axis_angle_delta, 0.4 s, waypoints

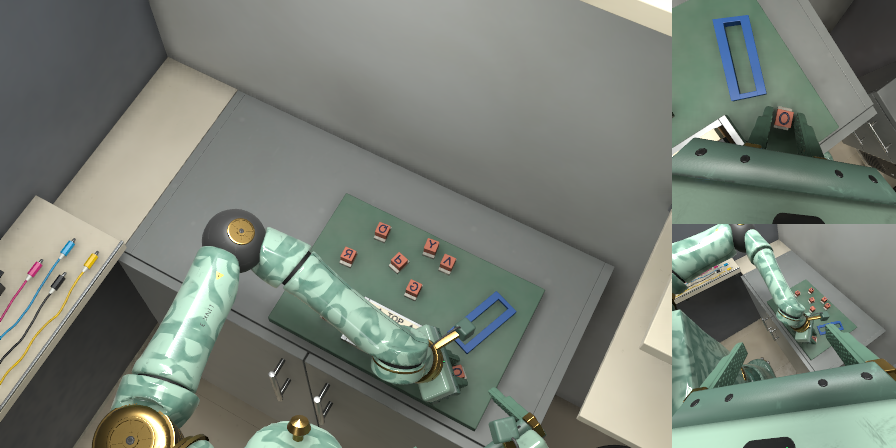R 335 -77 391, 30 70 -65, 94 -32 10, 110. L 493 -4 48, 38 -31 -87, -63 -78 0, 31. Base. Camera 72 -129 1470, 33 28 -90, 59 -81 -4

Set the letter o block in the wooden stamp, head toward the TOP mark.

right position: 0.0 0.0 0.0
left position: -0.1 0.0 -0.4; rotation: -0.99 0.14 -0.06 0.9
base: -0.1 0.0 0.0
